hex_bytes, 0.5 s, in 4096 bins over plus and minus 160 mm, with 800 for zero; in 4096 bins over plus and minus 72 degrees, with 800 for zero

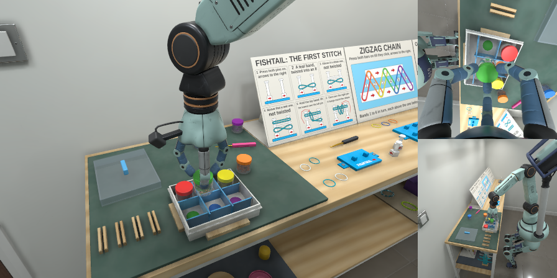R -13 318 397, 1 100 1, -10 -1 100, 37, tips 0 -27 146, 23 13 146, -23 13 146. Base. Camera 440, 0 51 86, 100 0 0

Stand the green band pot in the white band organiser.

9147768D1805809823D868007E280781880F8067E180880D800800800
